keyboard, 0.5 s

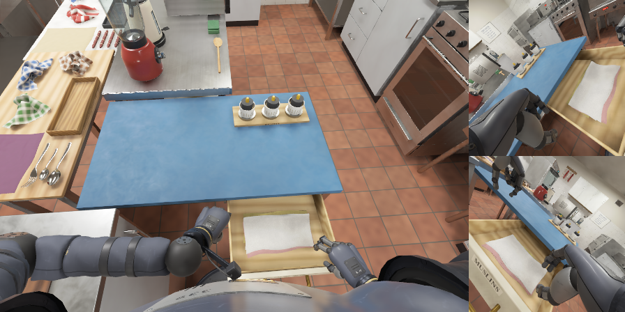R 262 710 98, -11 95 28, -37 -30 88, 33, tips 15 23 124, 24 71 125, 6 70 125, -10 40 66, -21 39 59. L -37 668 164, 3 100 6, -42 7 -90, 21, tips 15 -22 125, 15 -72 125, 7 -43 74, -10 -41 65, -21 -39 59. Base. Head -5 58. Camera 1609, 0 85 53, 100 0 0

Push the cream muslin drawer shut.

R> a15 f7 s44 i8 e5 j3 x1 thumb -1 0 0 index 0 -2 0 middle 0 1 0 L> a32 r20 s6 i2 q3 l1 x1
